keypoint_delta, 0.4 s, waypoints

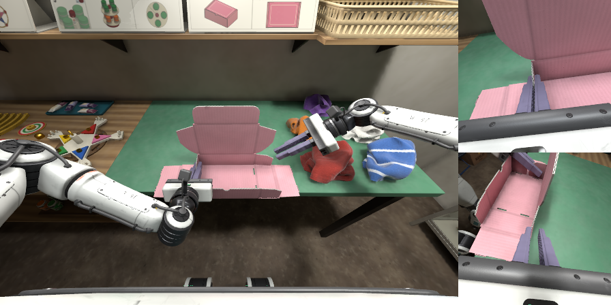R 181 417 363, -75 66 -1, -8 -8 99, 16. L -113 451 332, -1 42 91, 100 0 1, 2. Base. Head 0 49. Camera 1281, 0 75 66, 100 0 0

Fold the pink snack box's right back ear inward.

R497497501531530533517517491 L500500500496501500505501501 B500500500
